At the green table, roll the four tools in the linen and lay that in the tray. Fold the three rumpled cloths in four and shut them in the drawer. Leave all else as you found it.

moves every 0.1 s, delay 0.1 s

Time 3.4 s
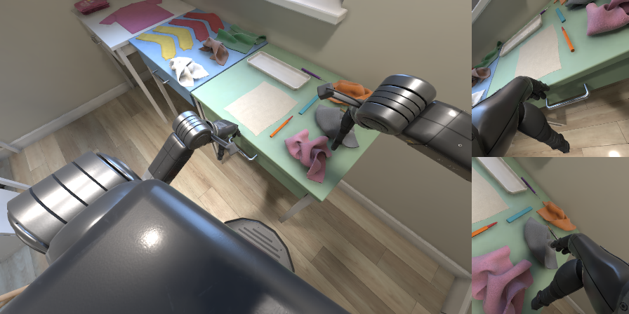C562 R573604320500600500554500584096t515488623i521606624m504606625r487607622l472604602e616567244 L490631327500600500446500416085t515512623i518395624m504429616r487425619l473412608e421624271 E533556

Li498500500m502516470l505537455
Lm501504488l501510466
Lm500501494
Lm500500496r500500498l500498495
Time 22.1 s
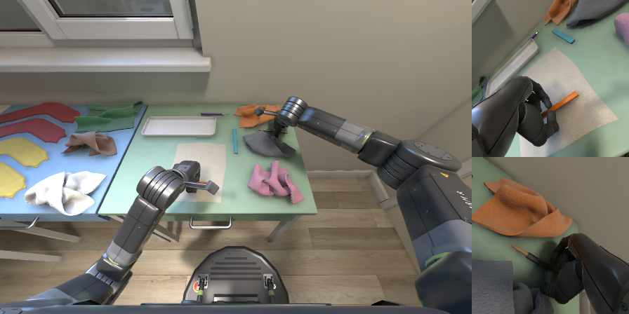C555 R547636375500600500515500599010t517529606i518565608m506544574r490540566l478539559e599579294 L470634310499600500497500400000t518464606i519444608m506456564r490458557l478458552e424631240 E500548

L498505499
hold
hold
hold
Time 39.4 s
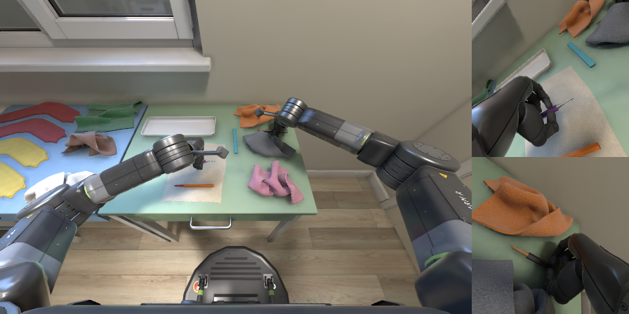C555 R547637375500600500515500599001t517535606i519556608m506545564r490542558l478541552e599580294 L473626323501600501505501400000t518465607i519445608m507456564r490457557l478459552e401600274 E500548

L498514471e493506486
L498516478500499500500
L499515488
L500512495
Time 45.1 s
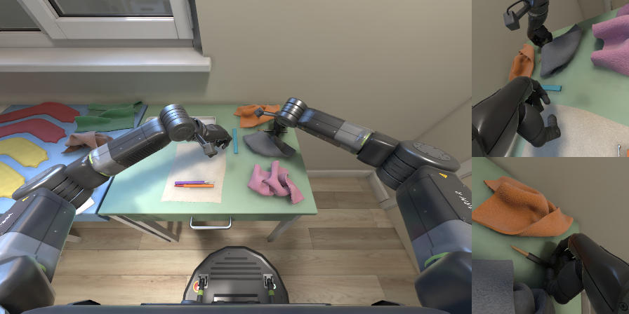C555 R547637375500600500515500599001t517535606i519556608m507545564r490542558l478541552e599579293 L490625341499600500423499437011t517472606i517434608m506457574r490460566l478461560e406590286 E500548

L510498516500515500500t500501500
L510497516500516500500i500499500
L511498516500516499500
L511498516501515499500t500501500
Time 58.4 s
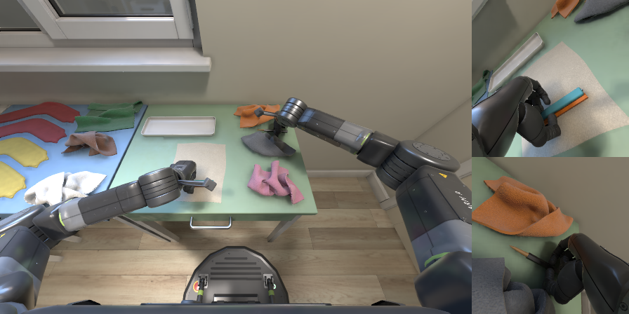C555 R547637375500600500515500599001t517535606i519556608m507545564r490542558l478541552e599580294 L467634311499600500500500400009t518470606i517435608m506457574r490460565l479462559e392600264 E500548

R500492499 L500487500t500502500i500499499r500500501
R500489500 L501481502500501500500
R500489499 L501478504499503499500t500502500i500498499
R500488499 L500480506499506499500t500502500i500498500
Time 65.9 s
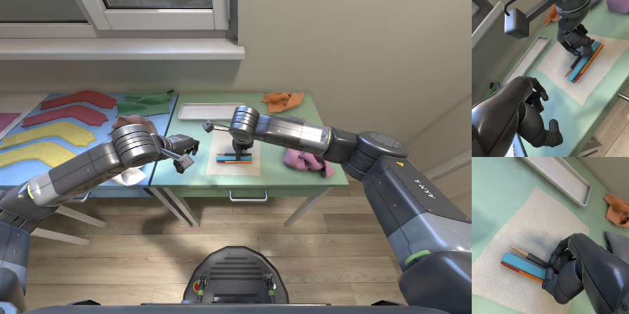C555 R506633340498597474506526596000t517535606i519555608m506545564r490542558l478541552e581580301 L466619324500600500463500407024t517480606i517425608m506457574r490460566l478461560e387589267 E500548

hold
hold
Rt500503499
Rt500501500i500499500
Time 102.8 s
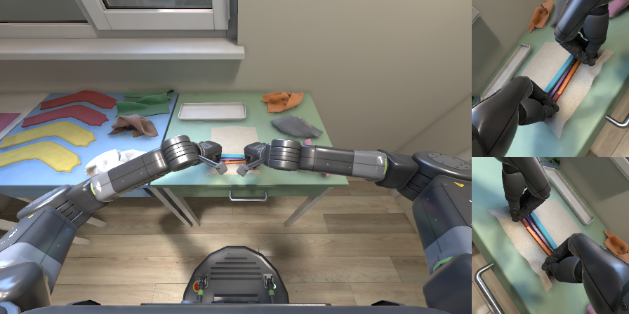C555 R518632327499600500457499590000t513557619i522547625m503545624r487547621l473549609e606581288 L485632329500600501458501409000t514449623i522450626m503453625r487453622l472451609e403600276 E500548

R500492500
R500492500
R500493500
Rt502490504i500501499m501504501r500504500l500504500
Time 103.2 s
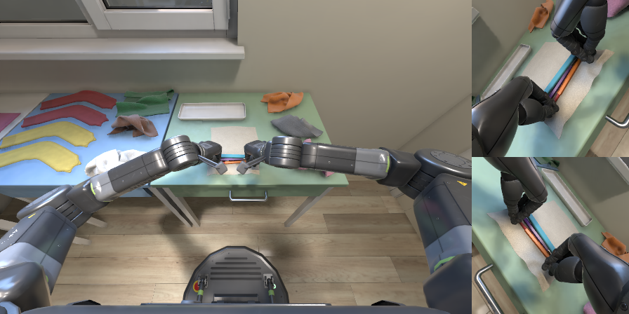C555 R518629328499600501457499590000t513557619i522547625m503545624r487547621l473549609e607579289 L485632329500600501458501409000t514449623i522450626m503453625r487453622l472451609e403600276 E500548

R500498499t501489505
Rt501493504i500499499
Rt500496501i500497499m500501500
Rt499489503i501500501m499502501
Rt498488503
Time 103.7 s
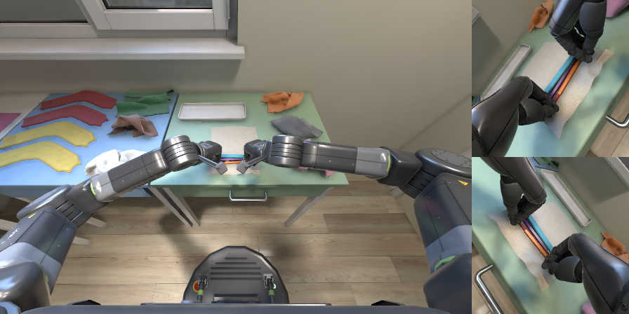C555 R518629328499600501457499590000t514557619i523549624m504548624r487551621l473553609e607579289 L485632329500600501458501409000t514449623i522450626m503453625r487453622l472451609e403600276 E500548

Rt498490503
Rt498490503i501501501
Rt497491503
hold
Rt497490503i501502501
Rt496490502m499504502
hold
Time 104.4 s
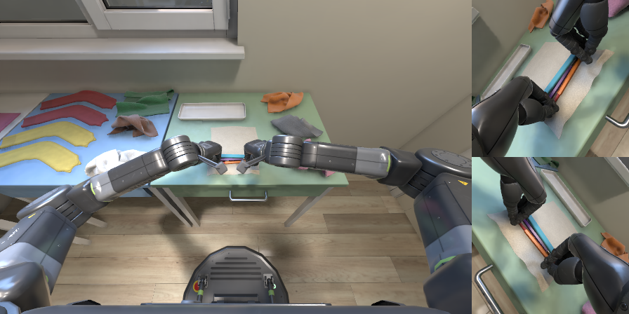C555 R518629328499600501457499590000t514554619i525549625m503546624r487551621l473553609e607579289 L485632329500600501458501409000t514449623i522450626m503453625r487453622l472451609e403600276 E500548

Rt496492502i501501500m499504502
hold
Rt496492502i502503501
Rt495493502
hold
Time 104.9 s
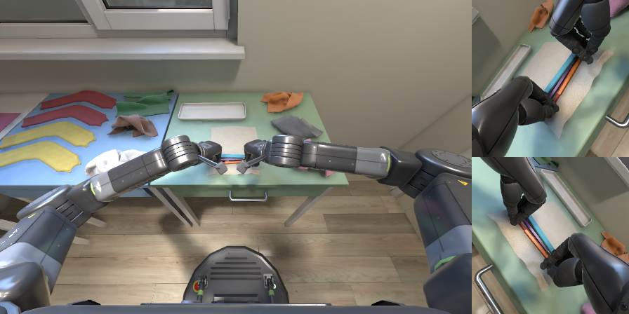C555 R518629328499600501457499590000t514553618i526549625m503546624r487551621l473553609e607579289 L485632329500600501458501409000t514449623i522450626m503453625r487453622l472451609e403600276 E500548

Rt495492502
hold
hold
hold
Ri501502501
hold
hold
hold
Ri501502501
hold
Rt494493502
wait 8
L500499499
hold
hold
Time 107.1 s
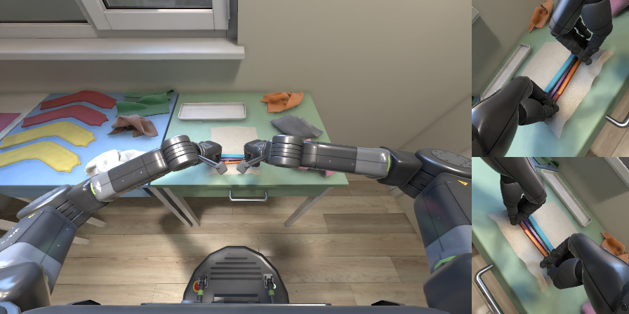C555 R518629327499600500457499590000t514552617i526550626m503546624r487551621l473553609e607579289 L485632329500600500458500409000t514449623i522449626m503452625r487453622l472451609e403600276 E500548

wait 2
R501501500t495493502i501502500 L500500499t506467481i496522489m502510494r500499500
R501503500t494489503i502504501m499507503r500502500l500502500 L500501498t504481490i497515493m501506496l500499500
R501505500t494484504i502508502m498510503r500505500l500505500 Lt502504499i499499499m501496499r500493500l500494500
R500504500t494483504r500505500l500505500 Lt501509502i498498500m501497500r500497500l500497500
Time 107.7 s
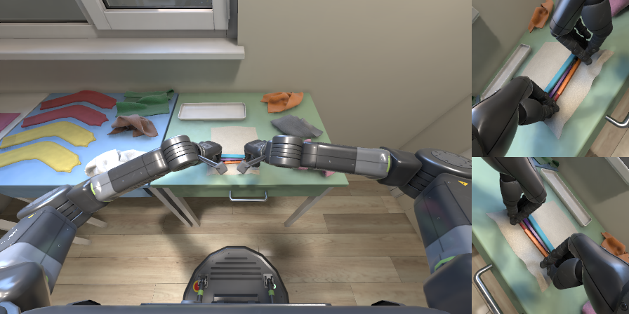C555 R518630328499600500457499590000t514550617i527550626m503547624r487552621l473554609e607580288 L485633328500600500458500409000t514446622i525453624m503453624r487452622l472450609e403600276 E500548

R500504500500500499500t495485503i500509502m499509502r500506500l500506500 Lt500516503i497492501m500492501r500493500l499494500
R500504500t500494501i499507501 L500500499499501500500t501518504i497488501m501490501r500493500l500494500
Rt502498501i498505501m500503500l500502500 Lt501518504i497487501
Rt503500502i498503500 L499500499500500500500i497486501l501495500
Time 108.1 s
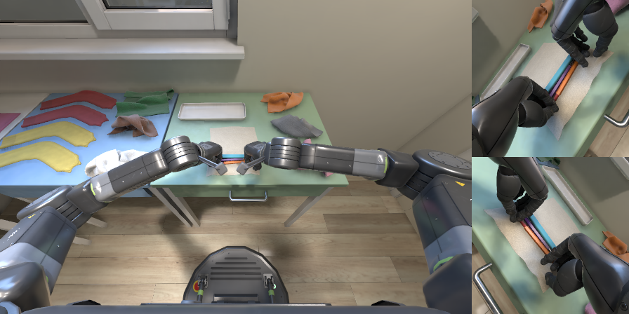C555 R518632328500600500457500590009t509534621i526557628m502557626r487559621l473561609e606581288 L485633328500600499458500409000t514446619i521448623m504449623r487443621l472443609e403600276 E500548

Ri497503498m501502499 Li497487502m500493503
Rt502501501i497504497m501501499
Rt502501501i497505497m502500500 L500499500i498490503
R500500499t502498500i499497499m501499500r500498500l500498500 Li498495502
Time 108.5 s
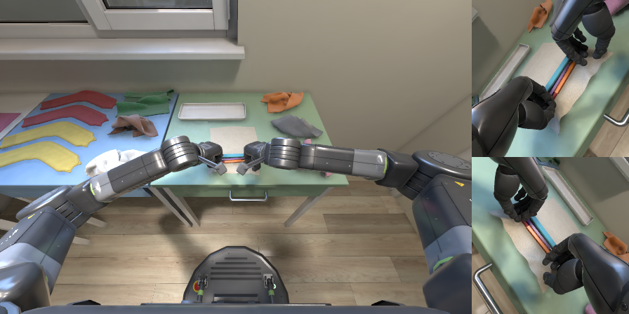C555 R518632328500600500457500590011t512534623i522560625m503559625r487559621l473561609e606581288 L485633328500600500458500409004t515460623i519438625m504443625r487442621l473439609e402600276 E500548

Rt502502500i500491500m501498500r500492500l500492500 Li499497502
Rt502506498i500488499m500497499r500492500l500492500 Lt500502500i500498501
Rt502508498i499491498 Lt500501500i501499501
Rt501506498i499494498m500498499r500497500l500497500 Li501500500
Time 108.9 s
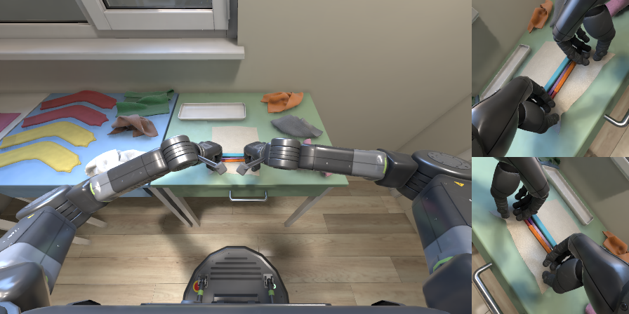C555 R518632328500600500457500590001t515537622i522551625m504556625r487552622l472553609e606581288 L485632328500600500458500409010t515465624i518437626m504442625r487442621l473439609e402600276 E500548

R500500499t500495502i500505501m500503500r500501500l500500499 Li501501500
Rt500497503i500509502m500503501r501506500l500505500 Li501501500
R500499499t500497502i500507501m500503501l500507500 L500499499500500500500i501502500
Rt500499501i500507501m500502501r500506500l500506500 Li501502500
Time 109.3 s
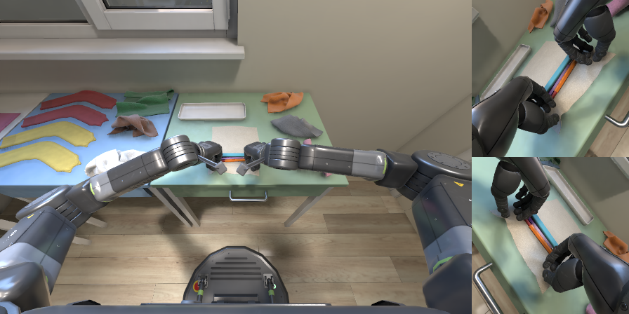C555 R518632328500600500457500590005t515536624i521554625m504557625r488554621l472555609e606581288 L484632328500600500458500409010t515465624i520438626m504442625r487442621l473439609e402600276 E500548

Rl500504500 Li502503500
Ri500504501
Rt500498501 Li501502500
Ri500503501
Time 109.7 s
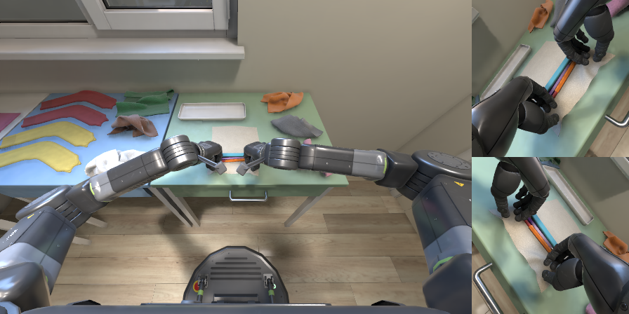C555 R518632328500600500457500590007t515536624i521558625m504558625r487559621l472560609e606581288 L484632328500600500458500409008t515465624i522441626m504441625r487442621l473439609e402600276 E500548

hold
Rt501497501 Li500500499
hold
R500500496 L500500496
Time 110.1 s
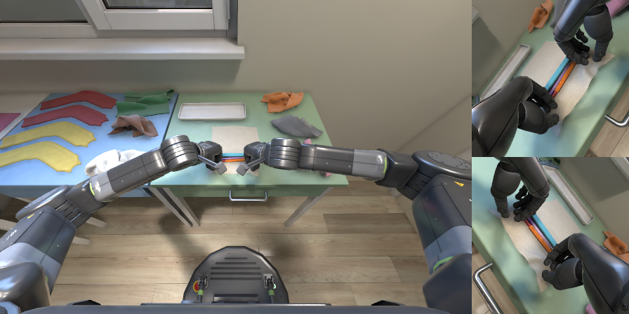C555 R518632328500600500457500590008t515536625i521559626m504559625r487559621l472560609e606581288 L484632328500600500458500409008t515465624i522442625m504441625r487442621l473439609e402600276 E500548

R500501493t500497500 L500500493
R500501490 L500501490
R500501489i500501500 L500501490
R501501489i501500500 L500501489
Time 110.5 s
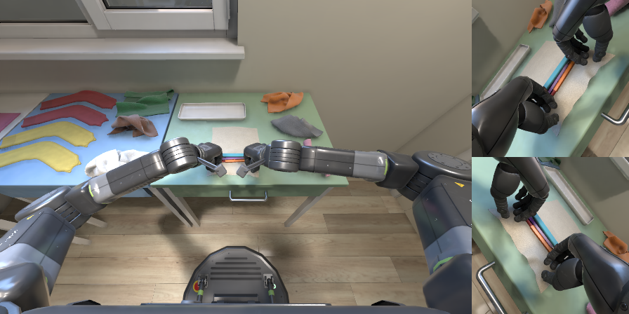C555 R518632326500600501457499590010t515534624i521560626m504559625r487559621l472560609e607581288 L485632326500600500458501409007t515464624i522442625m504442625r487442621l473439609e402600274 E500548

R501501489i500499500 L500501490
R500502489 L500501490
R500502489 L500502489m501500500
R500502492t500500501 L500502492t501501501
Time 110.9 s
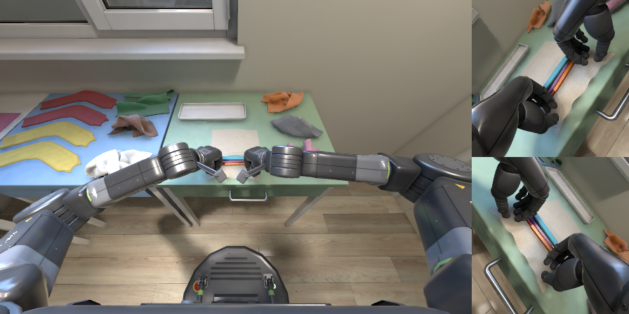C555 R518632322500600501457499590010t515534624i521559626m504559625r487559621l472560609e607582287 L485632322500600501458501409007t515464624i522442625m504442625r487442621l473439609e401601273 E500548

Ri500499500 L500501495t501502501
hold
Rt500499500i500499499 Lt501504501
hold
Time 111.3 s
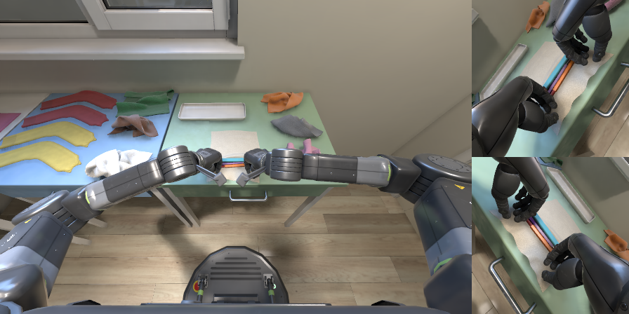C555 R518632321500600500457500590007t515536625i521558625m504559625r487559621l472560609e607582287 L485632321500600500458501409006t515463624i522442625m505442625r487442621l473439609e401601273 E500548

R501502498 Lt501505501m499500500
R501501497498500499500t501498500 L500501497498500501500
R500501496496500498500i500500501m500499500 L500501496496500502500t501505501
R500501495495500498500 L500501495495500502500
R500501495496500498500t500499500 L500501496496500502500i499499501
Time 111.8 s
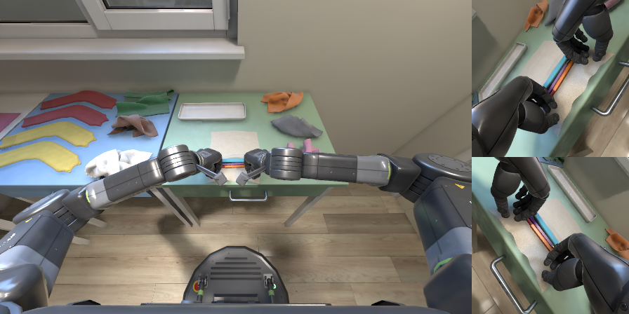C555 R518632320502600497457503590008t515534624i521557625m504558625r487559621l472560609e606581288 L485632320499600497458497409009t516466625i522442625m504442625r487442621l473439609e402601274 E500548

R500501494496500498500t500501500i500501500m501500500 L500501495496500502500i499499501
R500501494495500498500 L501501494495500502500t499498500
R500501494495500498500i500502500 L500501493495500502500
R500501492496500498500m500501500 L500501492496500502500
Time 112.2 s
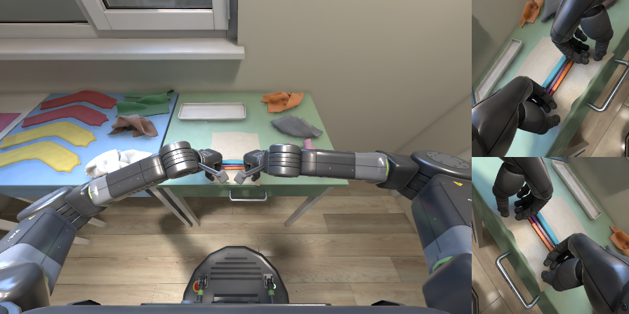C555 R518632318504600491457509590008t516535624i521557625m505558625r487559621l472560609e605580289 L485632318497600491458491410009t515467625i521443625m504442625r487442621l473439609e403601276 E500548

R500501489i501502501 L500501490
R500501487m499501500 L500500487
R500501486 L500500486
R500501488 L500500488i501498500
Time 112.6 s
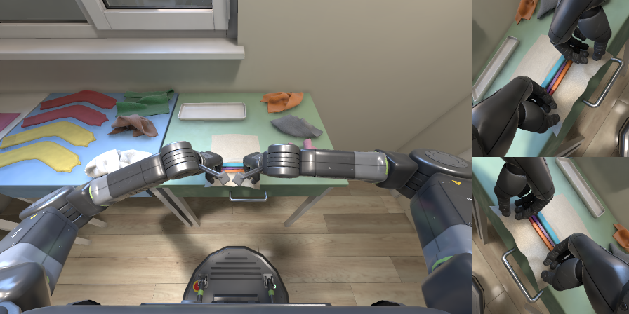C555 R518632314505599489457512590008t516535624i521558625m504559625r487559621l472560609e605581289 L485632314496599489458488410008t515465625i521442625m504442625r487442621l473439609e403601275 E500548

R501501492i500502500
hold
Li500499501
hold
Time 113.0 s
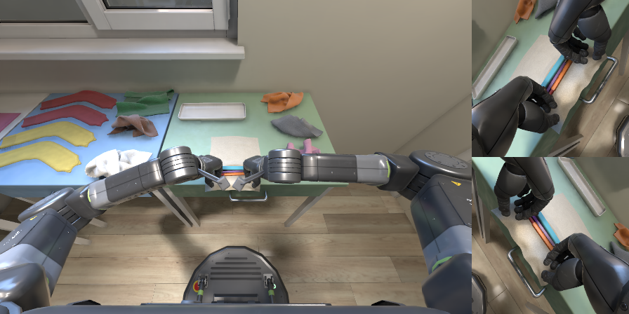C555 R518632312505599489457512590009t516535624i521559625m504559625r487559621l472560609e606581289 L485632312495599489458488410008t515465625i521442625m504442625r487442621l473439609e403601275 E500548

hold
hold
R500499497502498500500t499499500i499503501m500501500r500502500l500502500 L499499497503500499500i500497500m500499500r500499500l500499500
R500498495504495502500t499497500i499505501m500503500r500504500l500504500 L499497494506500498500t500501499i500496500m500498500r500498500l500498500
R499496493507492503500t500496500i499506501m500503500l500504500 L498495491510500496500t500505499i500492500m500495500r500494500l500495500
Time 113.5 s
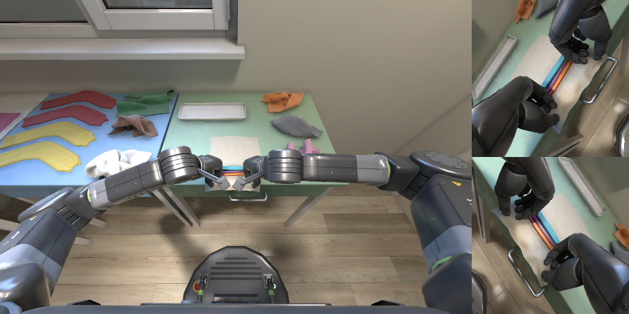C555 R518632311505599491456510589010t515535624i521560625m504559625r487560621l472562609e607581288 L484632311496600491458491410009t515465625i521441626m504441625r487441621l473438609e401602273 E500548

R499495492509491505500 L499493489512500495500t500502500i500498500m500498500r500498500l500498500
R499495491509490506500t500496500i500503500m500504500r500503500l500504500 L498495489513500494500t500506500i500496500m500494500r500494500l500495500
R500496491509490506500t500498500i501500499m500502500r500502500l500502500 L499498491513500494500t500503500i500499500m500497500r500497500l500497500
R500498492510492507500t500496500i501502499m500504500r500504500l500504500 L498500492513500494500t500506500i500496500m500494500r500494500l500495500
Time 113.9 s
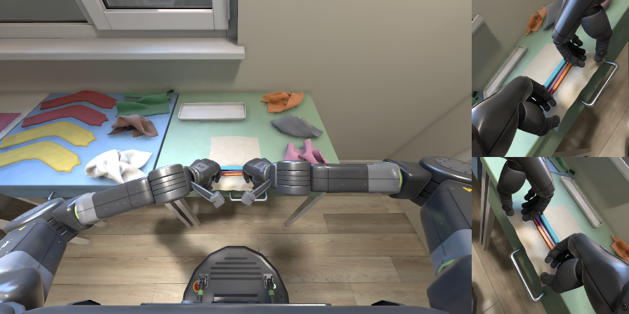C555 R517630309498600502444497583020t515530624i520566626m504564625r487564621l472566609e612582283 L484630309503600508458508410019t515470624i521435626m504436625r487435621l472434609e396603265 E500548

R501500493511493508500t500498500i500501500l500502500 L499501493512500494500t500502500i500499500m500498500r500498500l500498500
R501501494508495507500t500495500i500504500m500505500r500505500l500504500 L499500494510500495500t500505500i500495500m500495500r500495500l500495500
R501501495506496505500e510509483 L499501495507500497500r500497500
R497500495504496504500e504524478 L499500497506500498500i500497500
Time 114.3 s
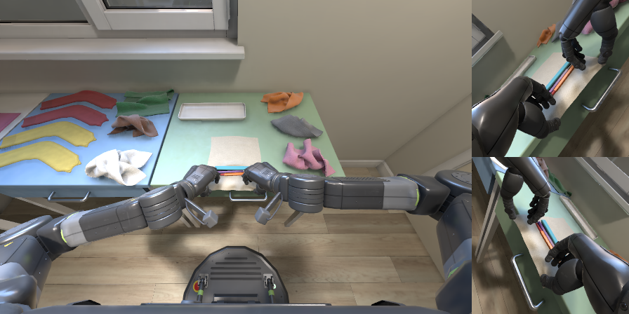C555 R517630307488598514438481576027t515526624i521568625m504568625r487569621l472570609e618584276 L484630307510597523459525412029t515475624i521431626m504431625r487430622l472429609e392605257 E500548

R496499496504496504500e500544465 L499501498505500498500
R500500497505497504500t500498500i500502500m500502500r500502500l500503500e497555451 L500500497506500497500t500503500i500498500m500498500r500498500l500498500
R504501497506498505500t500498500e494554441 L499501496507500496500
R504502495507497506500e493544441 L499501495509500496500
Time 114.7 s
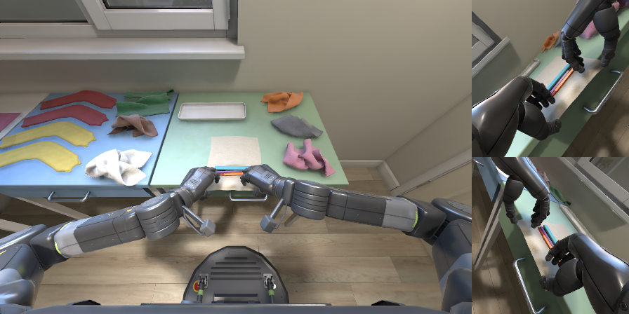C555 R516630306482596520436473572032t515524624i521570625m504571625r487571621l472573609e617603258 L484630306514594531460534415034t515478624i521428626m504428625r487428622l472426609e390605252 E500548

R502502495508496507500t500497500i500502500m500502500r500502500l501502500e493532445 L499502496509500496500t500502500i500498500m500498500r500498500l500498500
R501504496509496508500i500502500r500502500e491527444 L499505496511500495500
R502506497510498509500t500497500i500503500m500503500r500503500l500503500e490522443 L499507497512500494500t500502500i500498500m500498500r500497500l500497500
R502508497511499510500e490516447 L499508497513500494500
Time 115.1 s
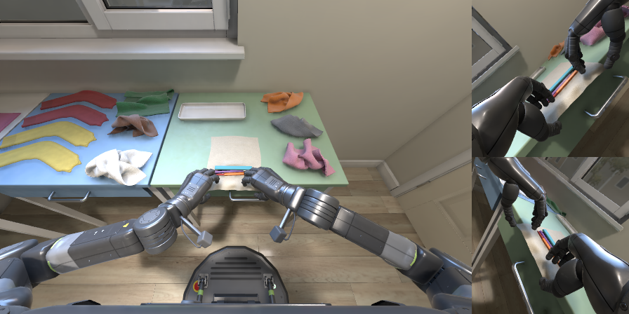C555 R517631305471591529436459565037t515521624i521573625m503573625r487573622l473575609e614615236 L483632305520588544463548420039t514480624i521426626m504426625r487426622l472424609e388606243 E500548

R502508497511500511500t500497500i500503500m501503500r500503500l500503500e491511452 L500507498513500494500t501503500i500498500m500498500r500498500l500498500
R502508498511500511500e492506460 L500507498513500494500
R502508498511500511500t500497500i500503500m500502500r500502500l500502500e494502468 L499507499513500494500i500498500m500498500r500498500l500498500
R501509499511500511500 L499508500514500494500t500501500
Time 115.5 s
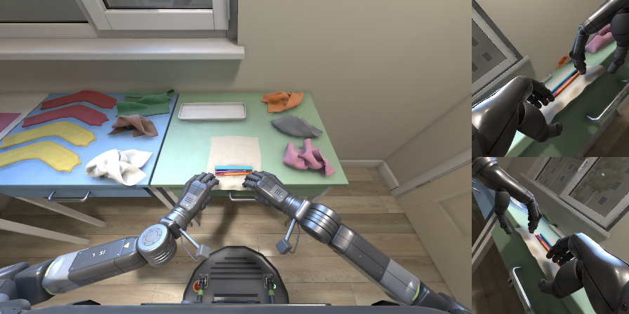C555 R517634304458580542443440556043t515518624i521576625m504576625r487577622l473578609e611617220 L484634305527577558468564431043t515483624i521424626m504424625r487424622l472422609e388609234 E500548

R501509502510500511500i500501500l500501500 L500508502513500494500e505507485
R501509506510500511500 L502508506513500494500e508508491
R501507510508500509500 L503505509511500495500e508508498
R498502512506500506500 L503500511506500497500e506507502
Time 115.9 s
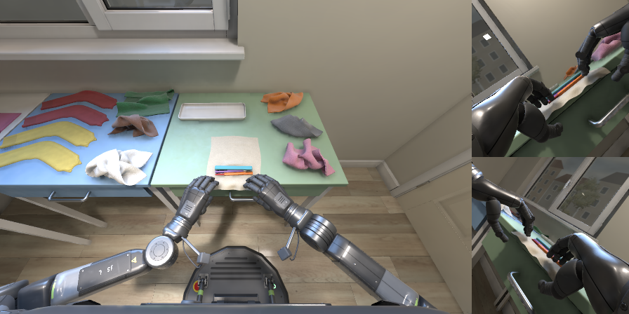C555 R517637306447566553453425547046t514516624i521577625m504577625r487577621l472579609e610618217 L484637307532562571474578444045t515483624i521423626m503423625r487422622l472420609e390612230 E500548

R497495512 L503494511
R497490509 L502489509501500500500
R498487505 L501487505
R499488502 L500487502
